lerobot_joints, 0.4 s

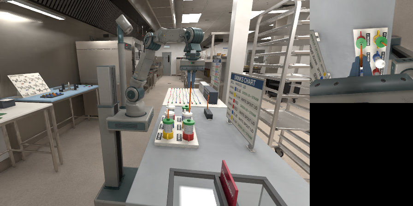R joints 15 19 -37 82 12 82 38, 424 -335 305, 0 0 -100, -100 0 0, 6. Torso joints 500. Base. Camera 340 -1120 422, -11 96 -26, 99 12 0
{"j1.pos": 15.3, "j2.pos": 19.2, "j3.pos": -36.8, "j4.pos": 82.3, "j5.pos": 11.5, "j6.pos": 82.4, "j7.pos": 37.6, "grip.pos": 6, "t1.pos": 500.4, "forward.pos": 0.0, "left.pos": 0.0, "turn_left.pos": 0.0}

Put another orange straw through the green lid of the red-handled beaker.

{"j1.pos": 14.9, "j2.pos": 19.5, "j3.pos": -36.4, "j4.pos": 86.6, "j5.pos": 11.8, "j6.pos": 77.9, "j7.pos": 37.5, "grip.pos": 6, "t1.pos": 500.4, "forward.pos": 0.0, "left.pos": 0.0, "turn_left.pos": 0.0}
